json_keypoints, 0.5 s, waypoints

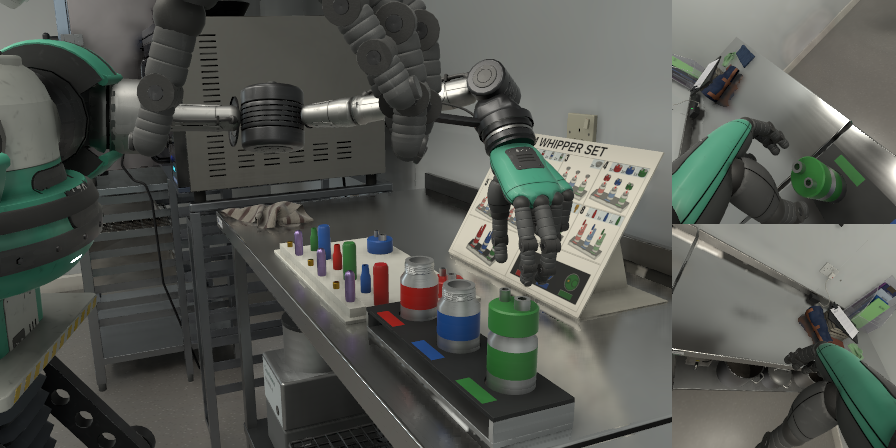R 339 -404 398, -1 0 -100, 98 -19 -1, 96, tips 15 -12 123, 21 106 124, 4 106 125, -13 107 122, -28 104 102. L 594 8 192, 1 -1 -100, -12 99 -1, 68, tips 16 -5 124, 24 -88 125, 6 -87 125, -10 -41 63, -21 -40 56. Base. Camera 351 -692 426, 5 97 -25, 100 -6 -3
{"right": {"points": [340.1, -403.6, 517.5, 282.3, -392.8, 397.9, 396.2, -414.9, 397.2], "thumb": [15.0, -12.0, 123.1], "index": [21.1, 105.6, 124.2], "middle": [4.0, 106.3, 125.3], "ring": [-12.5, 106.7, 121.6], "little": [-28.1, 104.4, 102.2]}, "left": {"points": [592.1, 8.5, 311.7, 588.3, 51.0, 191.2, 599.1, -35.9, 192.1], "thumb": [15.6, -4.8, 124.4], "index": [23.6, -87.5, 125.0], "middle": [5.8, -87.2, 125.1], "ring": [-9.8, -40.7, 62.6], "little": [-21.3, -39.7, 55.7]}, "base": [0.0, 0.0, 0.000]}

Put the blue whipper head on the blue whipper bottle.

{"right": {"points": [340.1, -403.1, 517.5, 282.3, -392.4, 397.9, 396.2, -414.4, 397.1]}, "left": {"points": [580.5, 113.0, 324.4, 561.2, 149.7, 203.9, 601.3, 73.9, 204.9], "thumb": [14.9, -6.3, 124.4], "index": [23.5, -86.8, 125.1], "middle": [5.7, -87.0, 125.4], "ring": [-9.9, -40.2, 65.4], "little": [-20.9, -38.7, 59.5]}}
